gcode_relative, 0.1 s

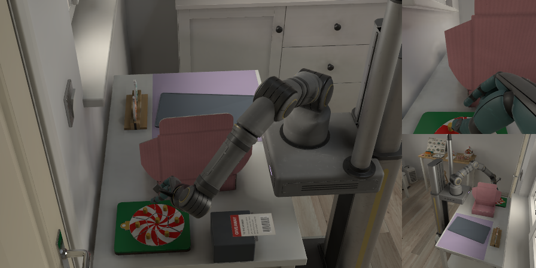R 506 196 125, 67 -24 -70, -33 -94 0, 14, tips 12 21 105, 13 58 105, 5 36 62. Base. Camera 439 1242 1200, -4 -77 -64, -100 6 -1

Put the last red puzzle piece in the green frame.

M2
